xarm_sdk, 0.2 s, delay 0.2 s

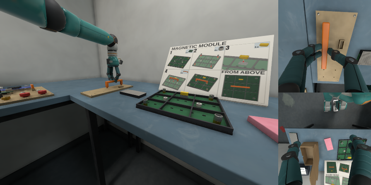R 290 -150 1085, 0 0 -100, 0 100 0, 126, tips 0 -75 146, 12 74 147, -12 74 147. L 603 522 854, 0 1 -100, -8 -100 -1, 10, tips 0 14 144, 12 -13 146, -12 -13 146. Base. Head 33 16. Camera 172 50 941, 81 52 -27, 54 -84 0
right.set_servo_cartesian([289.9, -149.7, 1084.7, -180.0, 0.1, -180.0])
right.set_gripper_position(850)
right.move_thumb(0.0, -74.9, 145.6)
right.move_index(11.5, 73.6, 146.7)
right.move_middle(-11.5, 73.6, 146.7)
left.set_servo_cartesian([602.8, 522.0, 853.7, -179.5, -0.2, -4.3])
left.set_gripper_position(71)
left.move_thumb(0.0, 14.3, 144.5)
left.move_index(11.5, -13.4, 146.1)
left.move_middle(-11.5, -13.2, 146.0)
base.move(0.0, 0.0, 0.0)
head.move(32.6, 15.6)

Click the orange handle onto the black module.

right.set_servo_cartesian([290.1, -149.9, 1084.6, -180.0, 0.1, -180.0])
left.set_servo_cartesian([602.9, 521.8, 885.7, -179.5, -0.2, -4.3])
left.set_gripper_position(0)
left.move_thumb(0.0, -2.0, 136.8)
left.move_index(11.5, -0.3, 141.0)
left.move_middle(-11.5, 0.5, 140.8)
base.move(0.0, 0.1, 0.0)
head.move(32.4, 15.6)
